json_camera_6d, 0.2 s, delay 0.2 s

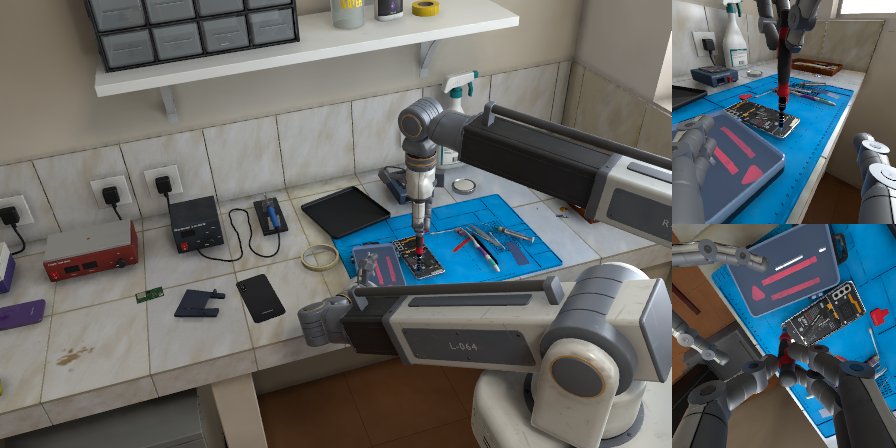R 174 5 1249, 8 81 59, 20 -59 78, 6, tips 0 -13 145, 12 11 146, -12 10 147. L 130 108 1253, 66 -29 69, 75 35 -56, 126, tips 0 74 146, 12 -73 147, -12 -73 147. Camera 896, -7 -81 -59
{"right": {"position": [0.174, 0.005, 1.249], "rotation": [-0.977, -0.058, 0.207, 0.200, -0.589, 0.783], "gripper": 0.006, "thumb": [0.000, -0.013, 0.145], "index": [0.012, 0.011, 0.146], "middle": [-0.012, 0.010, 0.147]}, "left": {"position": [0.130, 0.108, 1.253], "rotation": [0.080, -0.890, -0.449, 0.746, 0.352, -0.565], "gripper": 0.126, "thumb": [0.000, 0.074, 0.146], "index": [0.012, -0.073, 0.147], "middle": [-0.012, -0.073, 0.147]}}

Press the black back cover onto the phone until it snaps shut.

{"right": {"position": [0.218, -0.042, 1.254], "rotation": [-0.961, -0.095, 0.259, 0.264, -0.584, 0.768], "gripper": 0.000, "thumb": [0.000, -0.008, 0.143], "index": [0.012, 0.005, 0.144], "middle": [-0.012, 0.007, 0.146]}, "left": {"position": [0.099, 0.103, 1.248], "rotation": [0.344, -0.820, -0.457, 0.680, 0.553, -0.481], "gripper": 0.098, "thumb": [0.000, 0.058, 0.145], "index": [0.012, -0.054, 0.146], "middle": [-0.012, -0.055, 0.147]}}
